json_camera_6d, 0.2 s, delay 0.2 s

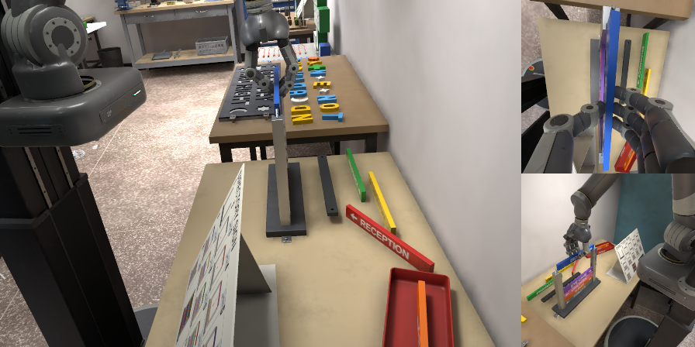R 38 -218 997, 22 84 50, 98 -17 -14, 6, tips 0 -15 175, 30 14 178, 0 14 177, -30 14 177. Base. Camera 623, -9 -87 -48
{"arm": {"position": [0.038, -0.218, 0.997], "rotation": [0.032, -0.522, 0.852, 0.975, -0.170, -0.141], "gripper": 0.006, "thumb": [0.000, -0.015, 0.175], "index": [0.030, 0.014, 0.178], "middle": [0.000, 0.014, 0.177], "ring": [-0.030, 0.014, 0.177]}, "base": [0.000, 0.000, 0.000]}

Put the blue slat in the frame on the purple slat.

{"arm": {"position": [0.039, -0.211, 1.000], "rotation": [0.034, -0.498, 0.867, 0.976, -0.172, -0.137], "gripper": 0.000, "thumb": [0.000, 0.010, 0.161], "index": [0.030, 0.000, 0.171], "middle": [0.000, 0.000, 0.172], "ring": [-0.030, -0.001, 0.171]}, "base": [0.000, 0.000, 0.000]}
